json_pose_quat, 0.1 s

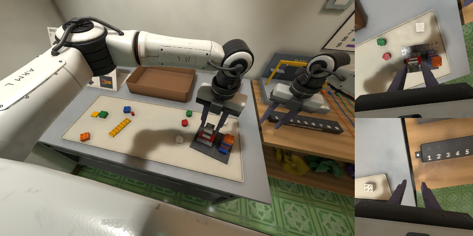R 549 -287 67, 0 0 -100, -29 -96 0, 48. L 433 -35 108, 0 0 -100, -23 -97 0, 44. Base. Head 14 52. Camera 143 19 498, 60 15 -78, 25 -97 0
{"right": {"position": [0.549, -0.287, 0.067], "rotation": [0.001, -0.989, 0.148, 0.001], "gripper": 0.048}, "left": {"position": [0.433, -0.035, 0.108], "rotation": [0.000, 0.993, -0.116, 0.001], "gripper": 0.044}, "base": [0.000, 0.000, 0.000], "head": [0.250, 0.900]}

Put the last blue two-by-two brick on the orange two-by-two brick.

{"left": {"position": [0.434, -0.032, 0.130], "rotation": [0.000, 0.993, -0.114, 0.001]}}
